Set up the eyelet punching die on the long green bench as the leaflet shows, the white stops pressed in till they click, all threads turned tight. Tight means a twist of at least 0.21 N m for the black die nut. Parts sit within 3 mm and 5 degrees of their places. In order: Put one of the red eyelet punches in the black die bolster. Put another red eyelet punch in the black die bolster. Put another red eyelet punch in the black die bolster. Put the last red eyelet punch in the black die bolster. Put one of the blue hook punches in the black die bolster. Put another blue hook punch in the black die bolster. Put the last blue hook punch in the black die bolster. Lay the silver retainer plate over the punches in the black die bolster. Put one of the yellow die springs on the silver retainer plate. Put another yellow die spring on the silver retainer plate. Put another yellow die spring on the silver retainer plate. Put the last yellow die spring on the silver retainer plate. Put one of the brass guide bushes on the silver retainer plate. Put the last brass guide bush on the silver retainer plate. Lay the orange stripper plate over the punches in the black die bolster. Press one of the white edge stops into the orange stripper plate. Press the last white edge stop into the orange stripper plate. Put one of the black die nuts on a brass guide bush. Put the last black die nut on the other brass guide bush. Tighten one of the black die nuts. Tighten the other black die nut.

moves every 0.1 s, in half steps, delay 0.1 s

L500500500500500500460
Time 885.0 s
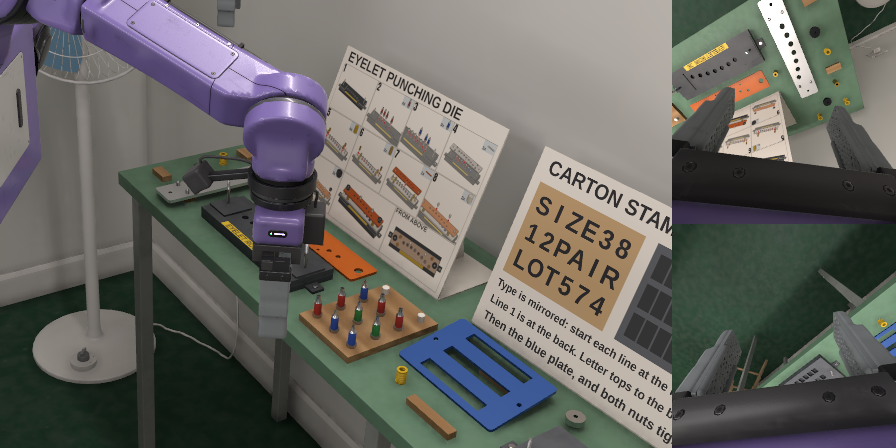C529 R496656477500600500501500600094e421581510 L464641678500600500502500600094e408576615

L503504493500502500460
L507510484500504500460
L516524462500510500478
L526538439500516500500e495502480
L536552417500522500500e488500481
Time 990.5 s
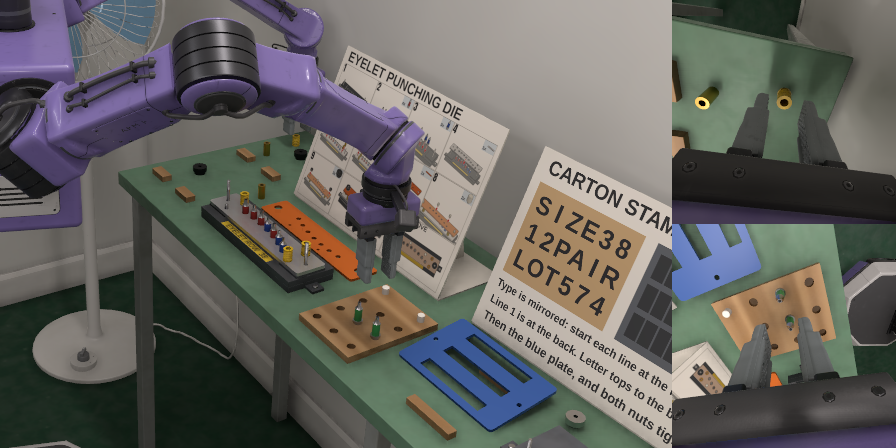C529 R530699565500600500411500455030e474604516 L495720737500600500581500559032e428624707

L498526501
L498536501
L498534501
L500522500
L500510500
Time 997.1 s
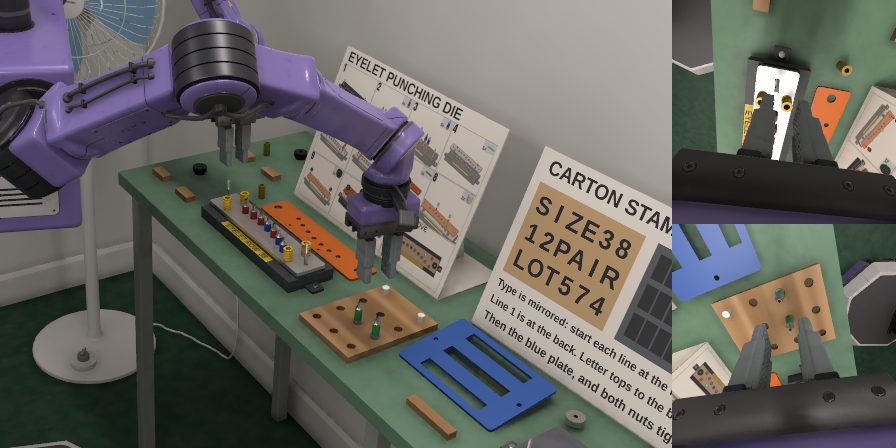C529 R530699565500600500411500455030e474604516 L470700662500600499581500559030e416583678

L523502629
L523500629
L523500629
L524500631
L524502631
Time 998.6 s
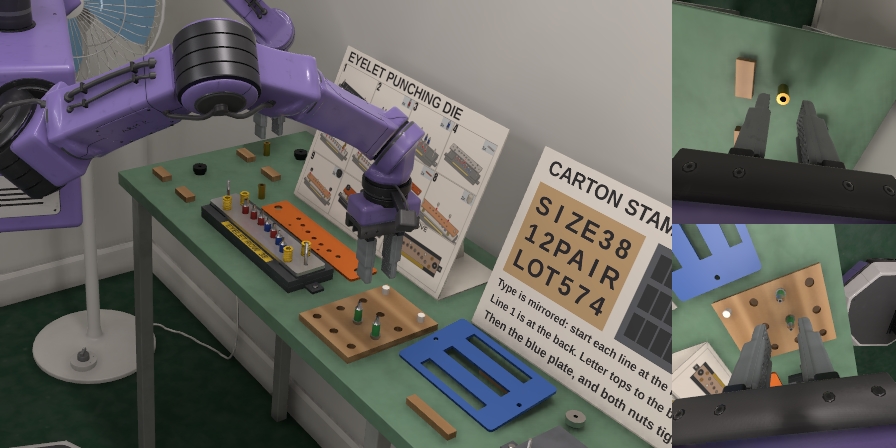C529 R530699565500600500411500455030e474604516 L481718722500600500582500558030e419609707

hold
hold
hold
L500512500
L498526501
L498536501
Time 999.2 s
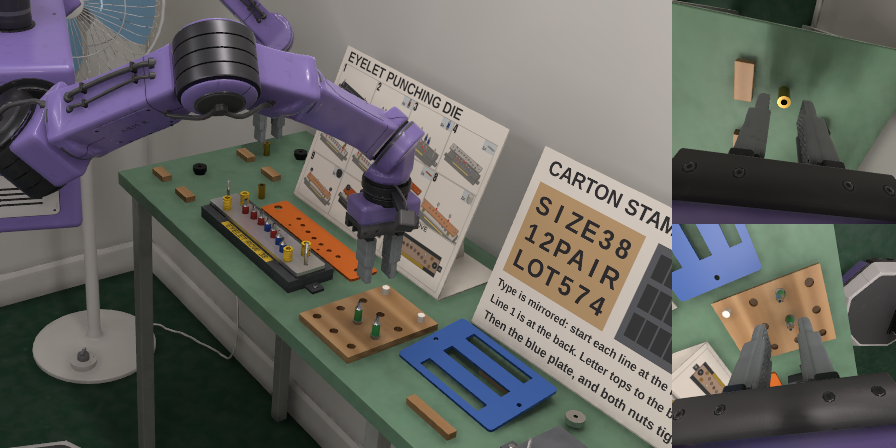C529 R530699565500600500411500455030e474604516 L481720722500600500582500558030e419610707

L498534501
L498522501
hold
L500502500
hold
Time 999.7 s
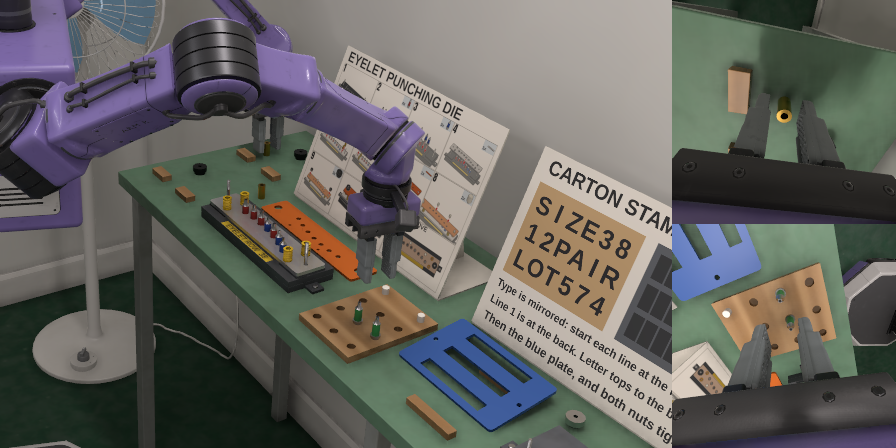C529 R530699565500600500411500455030e474604516 L481725722500600500582500558030e421612707

L500500500500500500478
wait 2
L500500500
L500492500
L500480500
L500454500
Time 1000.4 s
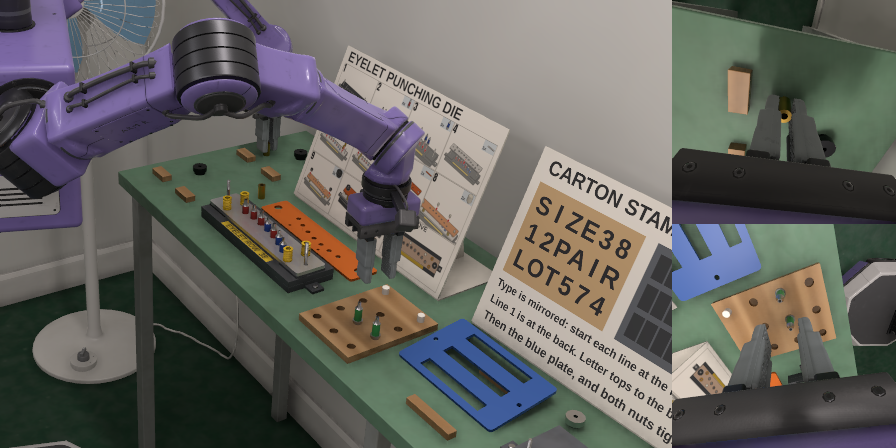C529 R530699565500600500411500455030e474604516 L481724722500600500582500558013e421612707

L499424498
L496402482
L490396454
L484414421
L479446393e476440461
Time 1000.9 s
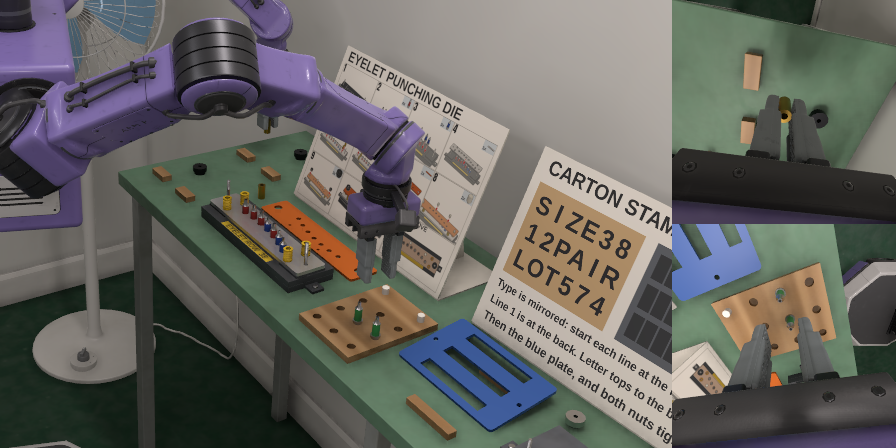C529 R530699565500600500411500455030e475604516 L480707718501600500582499558013e414599703

L474474375e490448457
L472490367
L471496365
L472498364
L472498364
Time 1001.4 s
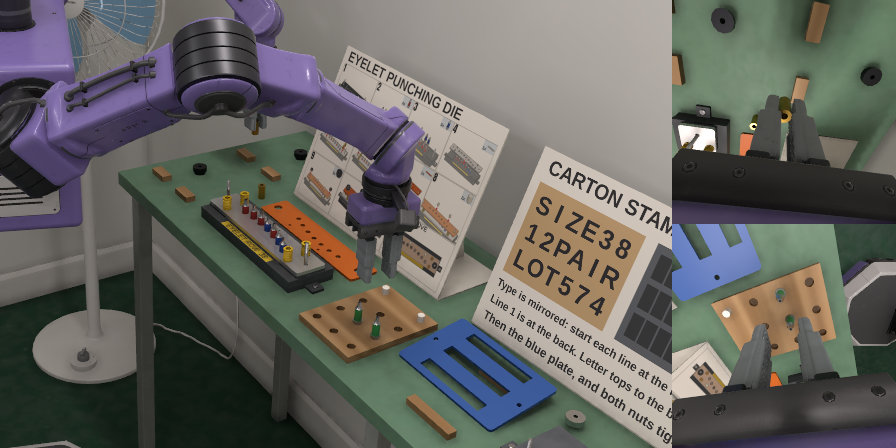C529 R530699565500600500411500455030e475604516 L475702694500600501582499558013e413590695

L472496364
L473496369
L474496375
L478498396
L483498423
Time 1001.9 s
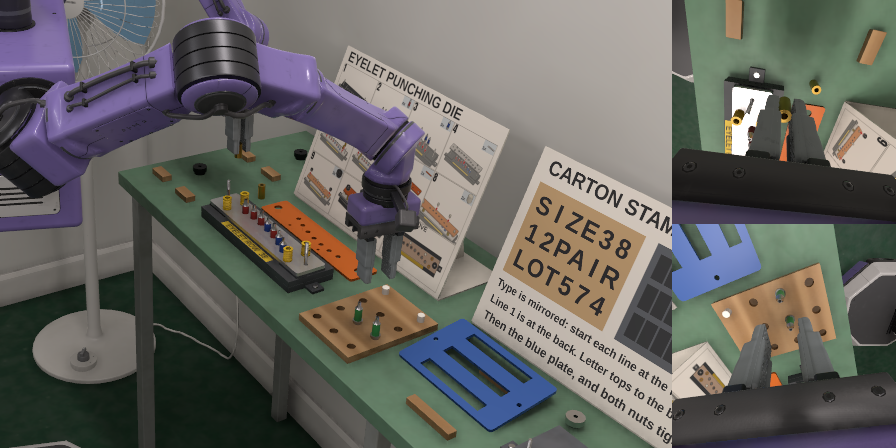C529 R530699565500600500411500455030e475604516 L469701663500600501582499558013e416582677

L489500452
hold
hold
hold
hold
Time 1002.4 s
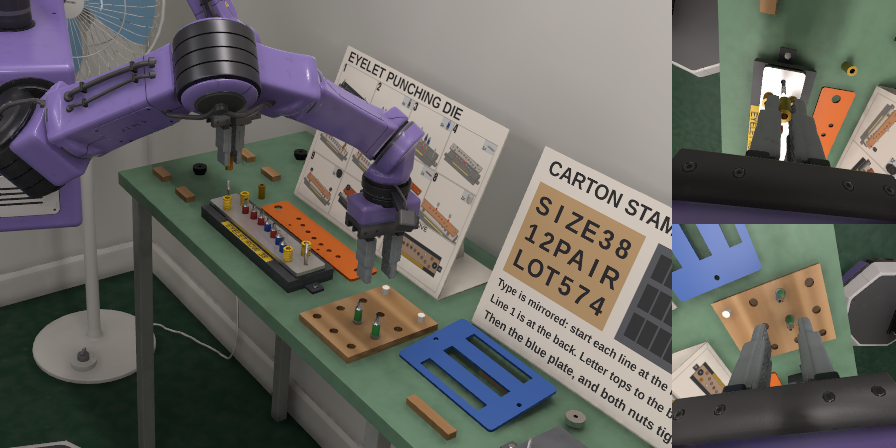C529 R530699565500600500411500455030e475604516 L467701655500600500582500558013e417581674

L502510499
L501522497
L500532500
L500532500
L500528500
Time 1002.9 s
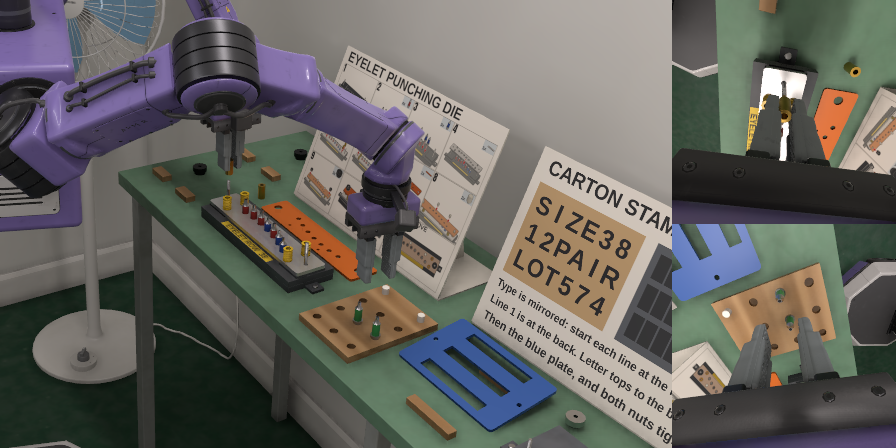C529 R530699565500600500411500455030e475604516 L467704655500600500582500558013e419583673

L500524500
hold
L500508500
hold
hold
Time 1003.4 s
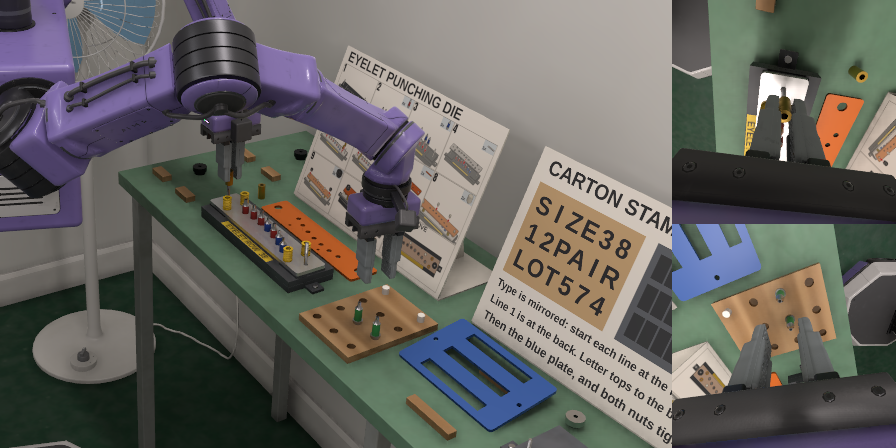C529 R530699565500600500411500455030e475604516 L468708655500600500582500558013e423585672

hold
L498508501
L498516501
L500532500
L502540499
L500538500
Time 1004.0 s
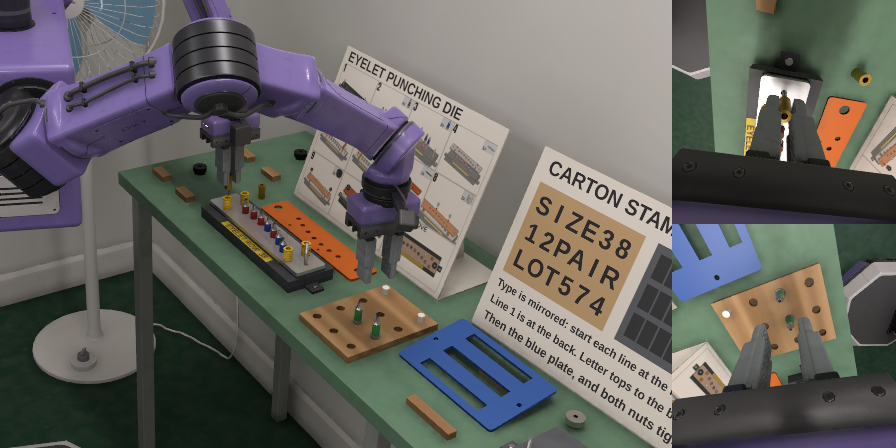C529 R530699565500600500411500455030e475604516 L467712655500600500582500558013e426587671

L500526500
L500514500
L500506500500500500511
hold
hold
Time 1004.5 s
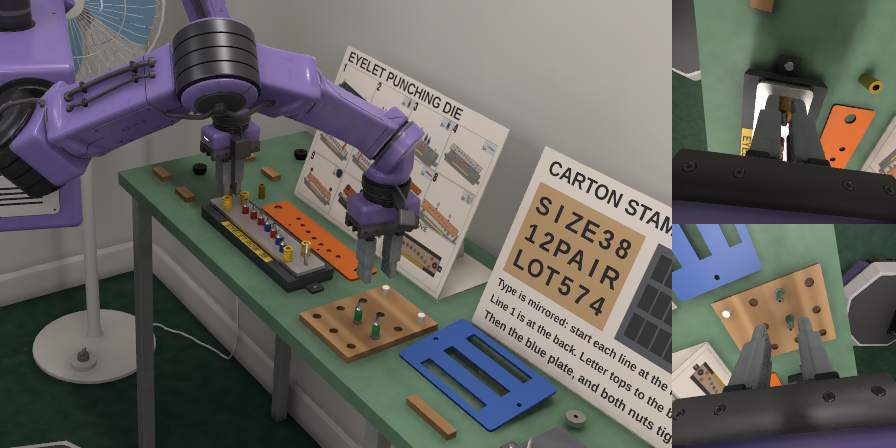C529 R530699565500600500411500455030e475604516 L468716655500600500582500558024e429589670

hold
L498496501
L498486501
L500468500
L502438503
L510414513
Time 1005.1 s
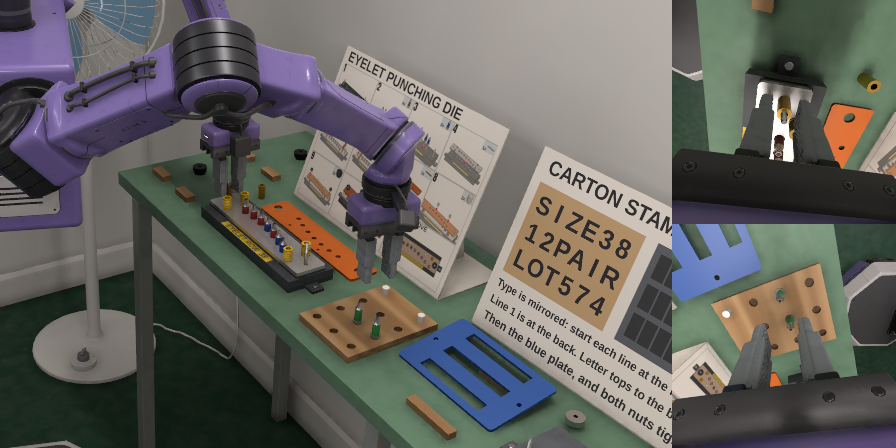C529 R530699565500600500411500455030e475604516 L468713655500600500582500558024e425586671

L531420542
L551446572500500500506
L568490594
L570526598e530552559
L551566572e548560543
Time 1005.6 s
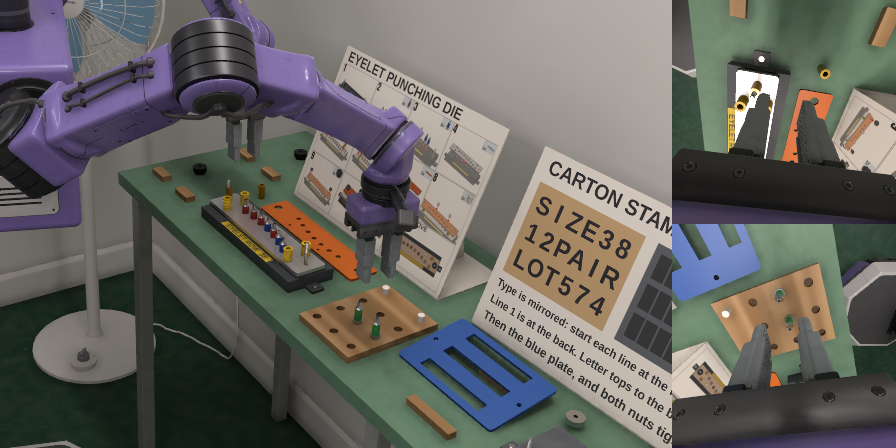C529 R530699565500600500411500455030e475604516 L476702667500600500582500558030e421588682

L529588543e554560523
L509584515e552548503
L502564503e536534497
L501534497e518516496
L499516498499500498500e508506497
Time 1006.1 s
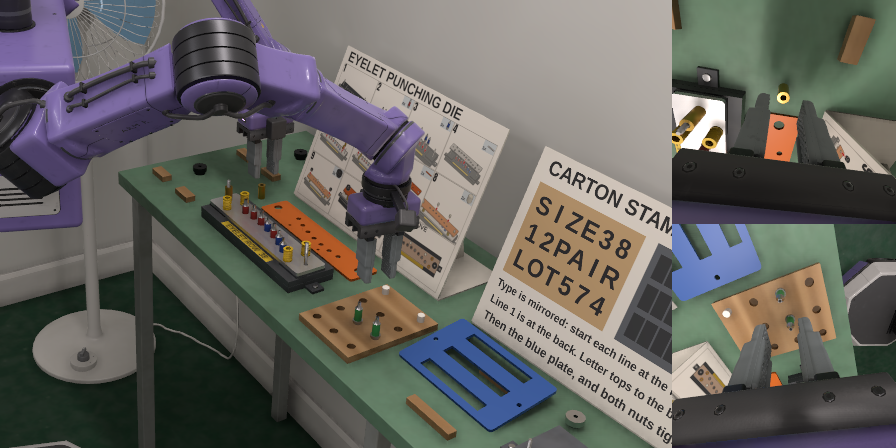C529 R530699565500600500411500455030e474604516 L482717675499600500582500558030e430597685

hold
hold
L500500500
L500502500
L500512500
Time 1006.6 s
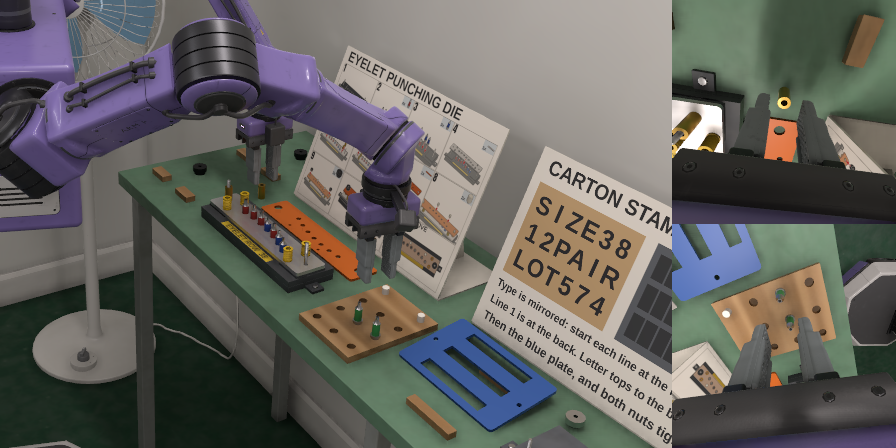C529 R530699565500600500411500455030e475604516 L481718675500600500582500558030e430598685

L500524500
L500534500
L500534500
L500524500
hold
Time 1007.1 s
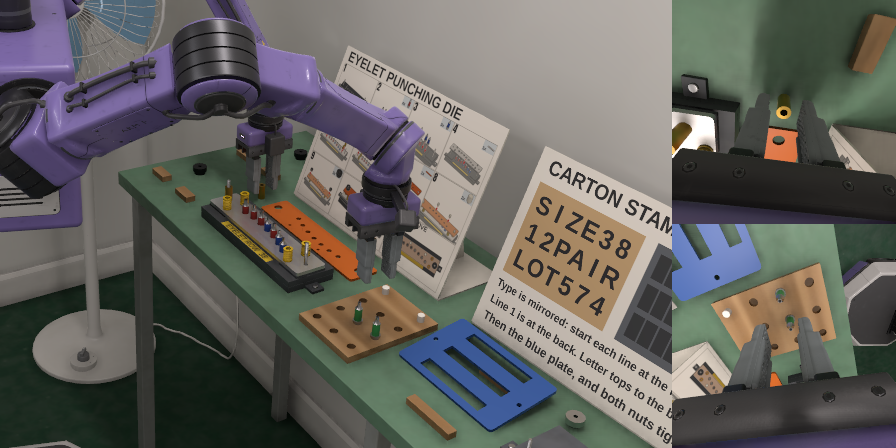C529 R530699565500600500411500455030e475604516 L482724675500600500582500558030e433601684

hold
hold
L500498500500500500478
hold
hold
hold
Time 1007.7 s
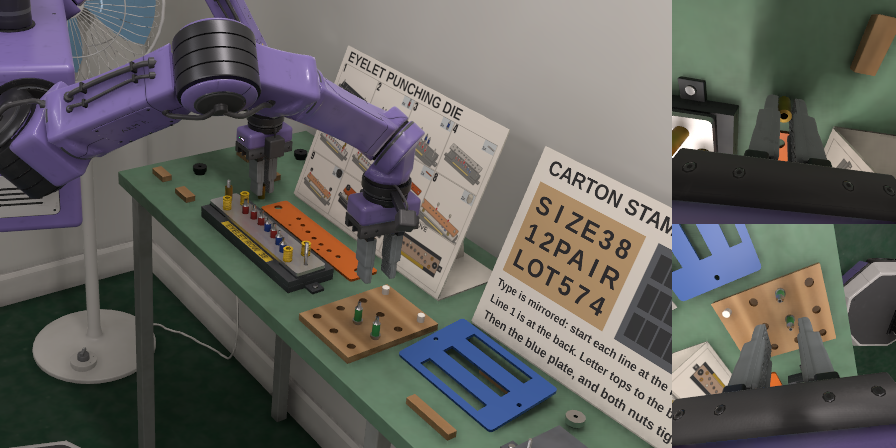C529 R530699565500600500411500455030e475604516 L481724675500600500582500558013e434601684

L498494501
L498482501500500500495
L500458500
L499430498
L503408486
L509398466
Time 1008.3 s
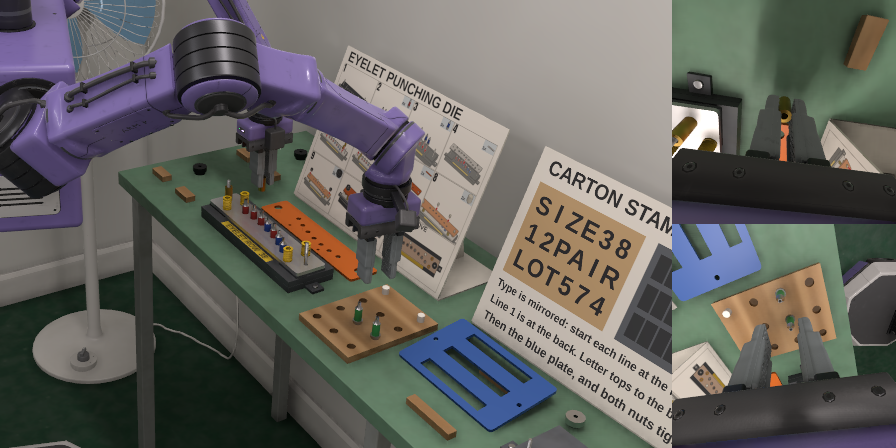C529 R530699565500600500411500455030e475604516 L482716675500600500582500558013e428595684

L519414436
L530442408
L537472388
L539488377
L538494375
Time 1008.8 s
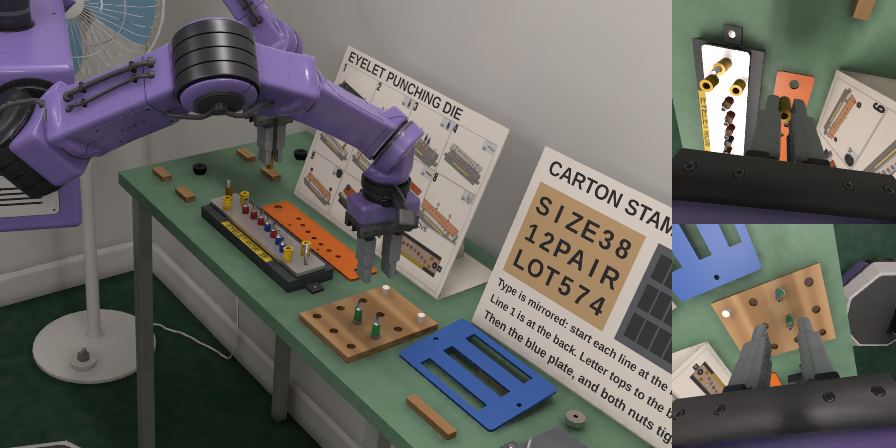C529 R530699565500600500411500455030e475604516 L487702658500600500582500558013e429590673

L538496375
L536498376
L539498377
L539496377
L539496377
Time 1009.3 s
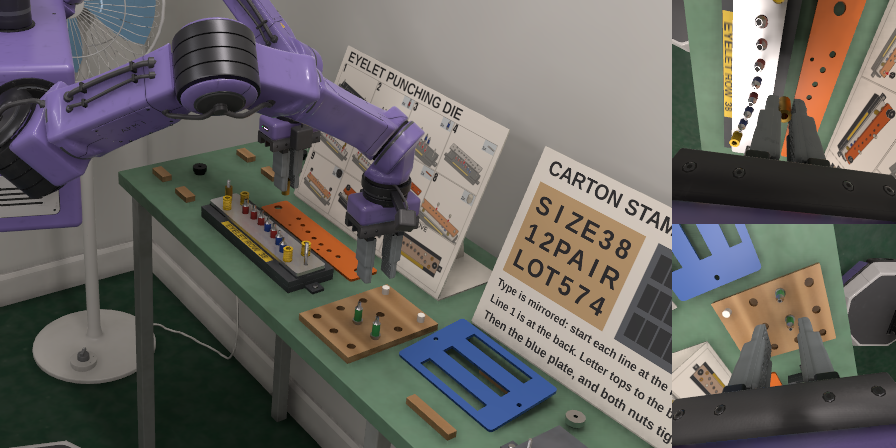C529 R530699565500600500411500455030e475604516 L494701634500600500582500558013e435593660

L536496379e531542441
L534496387e534548456
L529496407e531548474
L523498434e524538483
L514500461e515524491
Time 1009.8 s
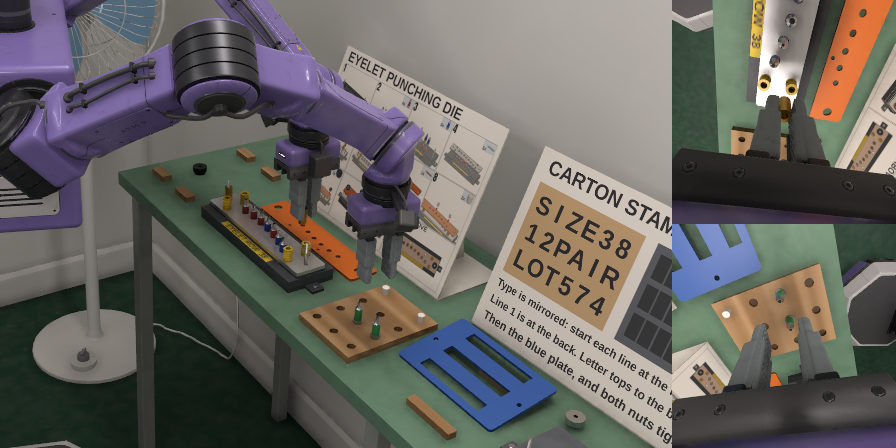C529 R530699565500600500411500455030e474604516 L503700607500600500582500558013e443604647

L506500482e507510496
Le502504499
hold
hold
hold
